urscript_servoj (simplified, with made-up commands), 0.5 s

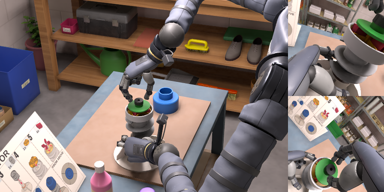R joints 99 25 -105 115 55 -64 79, 495 7 237, 1 0 -100, 92 38 1, 34, tips 15 22 124, 24 71 125, 7 72 126, -10 40 66, -22 39 59. L joints 24 42 -64 109 -9 -28 125, 487 28 80, 18 -83 -53, -98 -21 0, 82, tips 15 2 124, 24 -95 125, 6 -96 125, -10 -40 65, -22 -39 59. Torso joints 704. Base. Camera 17 1151 1040, 31 -78 -54, -94 -35 -4
right: servoj([1.7344, 0.4359, -1.8403, 2.0041, 0.9622, -1.1255, 1.3778])
right: rq_move(163)
right: set_thumb([0.015, 0.022, 0.124])
right: set_index([0.024, 0.071, 0.125])
right: set_middle([0.007, 0.072, 0.126])
right: set_ring([-0.010, 0.040, 0.066])
right: set_little([-0.022, 0.039, 0.059])
left: servoj([0.4125, 0.7282, -1.1192, 1.9029, -0.1594, -0.4914, 2.1743])
left: rq_move(36)
left: set_thumb([0.015, 0.002, 0.124])
left: set_index([0.024, -0.095, 0.125])
left: set_middle([0.006, -0.096, 0.125])
left: set_ring([-0.010, -0.040, 0.065])
left: set_little([-0.022, -0.039, 0.059])
set_torso([0.704])
set_base([0.000, 0.000, 0.0000])

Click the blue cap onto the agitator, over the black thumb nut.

right: servoj([1.7615, 0.6304, -1.8849, 2.1175, 0.9326, -1.1419, 1.4164])
right: set_thumb([0.014, 0.021, 0.124])
right: set_middle([0.007, 0.071, 0.126])
right: set_little([-0.021, 0.039, 0.059])
left: servoj([0.4740, 0.9305, -1.1297, 2.0537, -0.0224, -0.4872, 2.1465])
left: set_middle([0.006, -0.095, 0.125])
left: set_ring([-0.010, -0.040, 0.066])
set_torso([0.702])
